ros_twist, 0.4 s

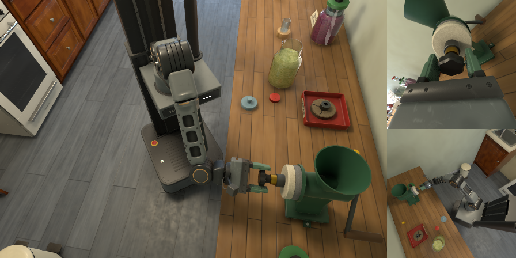R 661 78 175, 55 83 1, 67 -44 -60, 55. Base. Camera 836 -194 890, -51 18 -84, 41 91 -5

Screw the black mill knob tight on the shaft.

twist: {linear: {x: 0.000, y: 0.000, z: 0.000}, angular: {x: -1.14, y: -1.73, z: -0.01}}
gripper: {position: 0.055}
cmd_vel: {linear: {x: 0.000, y: 0.000}, angular: {z: 0.000}}
